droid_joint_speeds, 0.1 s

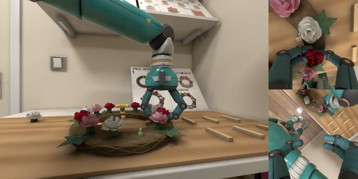R joints 158 74 -75 115 142 -106 129, 300 -143 1169, -1 1 -100, 70 -71 -1, 49, tips 0 -33 130, 12 32 131, -12 32 131. L joints 137 19 -95 77 -66 75 -30, 455 -137 893, 0 0 -100, -36 -93 0, 9, tips 0 18 130, 12 -8 130, -12 -8 131. Torso joints 384. Base. Head -9 0. Camera 184 -15 980, 99 -16 0, -16 -99 0

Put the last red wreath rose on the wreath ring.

[0.00, 0.01, 0.00, 0.00, 0.00, 0.00, 0.00, 0.61, 0.000, 0.000, 0.000, 0.000, 0.000, 0.000, 0.000, 0.000, 0.000, 0.00, -0.01, 0.00, -0.01, 0.00, 0.00, 0.00, 0.88, 0.000, 0.013, -0.004, 0.000, -0.016, 0.000, 0.000, -0.017, -0.002, 0.000, 0.000, 0.000, 0.00, 0.00, 0.00]
